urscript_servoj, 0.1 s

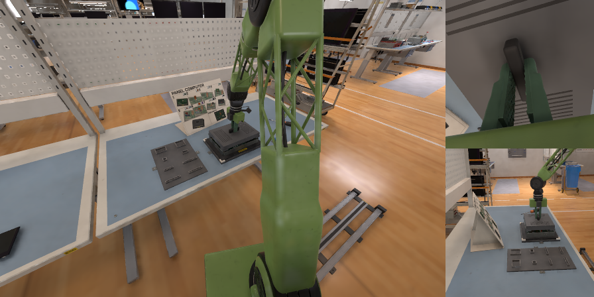R joints 1 27 113 1 40 -113, 745 -8 97, 0 1 -100, -93 -37 0, 13. Torso joints 550. Base. Camera 23 181 618, 74 -12 -66, -16 -99 0
servoj([0.0143, 0.4729, 1.9746, 0.0127, 0.6973, -1.9736])
rq_move(222)
set_torso([0.550])
set_base([0.000, 0.000, 0.0000])

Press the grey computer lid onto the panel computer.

servoj([0.0141, 0.4821, 1.9830, 0.0115, 0.6784, -1.9730])
rq_move(255)
set_base([0.000, 0.000, 0.0001])
